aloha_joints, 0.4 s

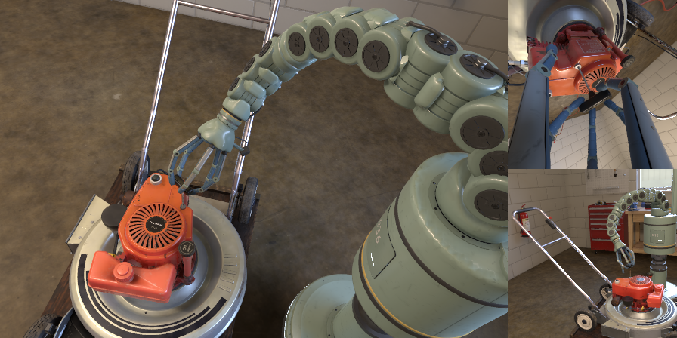R joints 27 28 6 14 54 19 -133, 610 -109 734, 40 58 -71, 40 58 70, 97, tips 0 -110 189, 21 -7 192, 16 22 192, -16 22 192, -22 -7 193. Torso joints 125. Camera 424 445 1512, 2 -65 -76, -98 -17 12
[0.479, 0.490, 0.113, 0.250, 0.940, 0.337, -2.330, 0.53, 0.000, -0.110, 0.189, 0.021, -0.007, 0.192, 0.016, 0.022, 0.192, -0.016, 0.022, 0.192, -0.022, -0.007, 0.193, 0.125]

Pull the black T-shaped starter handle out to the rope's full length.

[0.494, 0.448, 0.110, 0.273, 0.897, 0.340, -2.288, 0.44, 0.000, -0.110, 0.190, 0.015, -0.005, 0.188, 0.008, 0.012, 0.189, -0.009, 0.012, 0.188, -0.013, -0.004, 0.188, 0.126]
